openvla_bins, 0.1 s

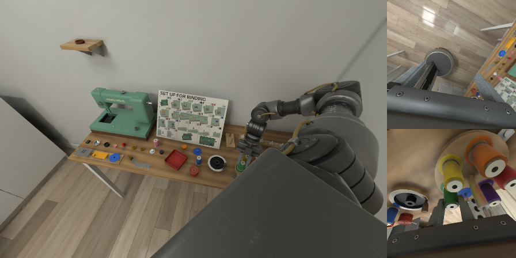R 257 180 752, -19 90 39, 90 31 -30, 30. L -425 176 190, 0 68 73, -1 -73 68, 110. Base. Camera 741, 0 -68 -73

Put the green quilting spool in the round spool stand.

128 128 128 128 128 128 48 128 128 128 128 128 128 255 128 128 128
